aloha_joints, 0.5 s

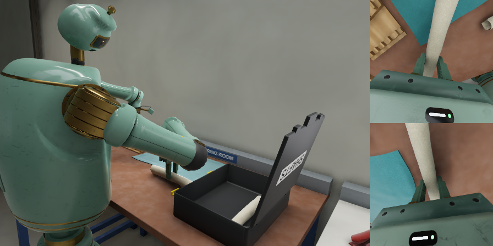R joints 69 4 -81 87 100 -115 8, 425 42 35, 0 0 -100, -94 -33 0, 28. L joints 90 79 -92 129 114 -101 57, 358 337 126, -1 0 -100, -43 -90 0, 28. Torso joints 325. Base. Camera -37 -833 509, 49 84 -24, 87 -50 4
[1.571, 1.370, -1.610, 2.258, 1.992, -1.759, 0.994, 0.26, 1.203, 0.076, -1.417, 1.510, 1.738, -2.012, 0.138, 0.26, 0.325, 0.000, 0.000, 0.000]

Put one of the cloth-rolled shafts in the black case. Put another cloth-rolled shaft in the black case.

[1.575, 1.372, -1.608, 2.262, 1.997, -1.763, 0.998, 0.17, 1.300, 0.101, -1.406, 1.575, 1.894, -2.108, 0.079, 0.17, 0.325, 0.000, 0.000, 0.000]
